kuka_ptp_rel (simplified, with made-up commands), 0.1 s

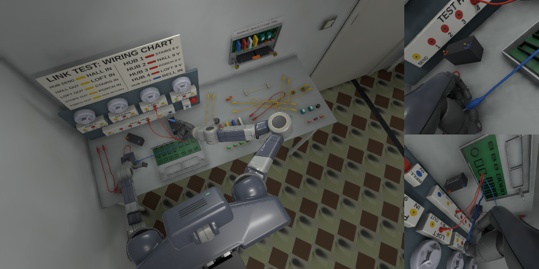R joints 53 100 -110 113 43 -24 -102, 558 -109 291, 91 42 -1, -12 23 -97, 0, tips 15 37 124, 16 54 126, 7 45 63, -10 42 57, -22 41 52. L joints 39 27 -51 72 22 -52 -2, 575 209 -3, 0 0 -100, -98 18 0, 10, tips 18 -29 106, 18 -65 108, 6 -44 75, -10 -40 66, -21 -39 60. Torso joints 692. Base. Camera 25 -14 1474, 33 -14 -93, -46 -89 -3

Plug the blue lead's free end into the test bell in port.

R: GRIP(0.3)
L: GRIP(8.5)
L: SET_thumb({thumb_x 0.1, thumb_y -3.0, thumb_z -0.6})
L: SET_index({index_x -0.2, index_y 2.8, index_z -0.4})
